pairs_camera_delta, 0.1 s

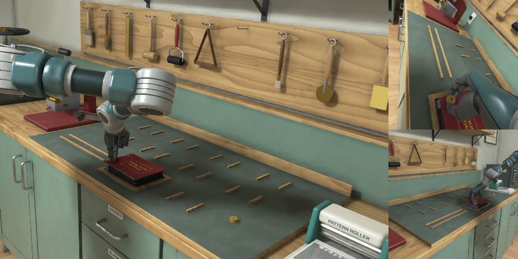R -278 92 1413, -7 94 33, -4 -33 94, 14, tips 14 34 124, 24 62 125, 6 63 126, -10 42 56, -22 42 51. Base. Camera 612, 6 -95 -31

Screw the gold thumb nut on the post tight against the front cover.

position x=-2 y=-1 z=-1 rotation rx=-1.4 ry=+19.2 rz=+6.3 grip=-14 thumb thumb_x=+3 thumb_y=+12 thumb_z=-4 index index_x=-1 index_y=-4 index_z=-1 middle middle_x=-1 middle_y=-9 middle_z=-4 ring ring_x=+0 ring_y=+0 ring_z=+0 little little_x=+0 little_y=+0 little_z=+0 | base forward=+0 left=+0 turn_left=+0.0
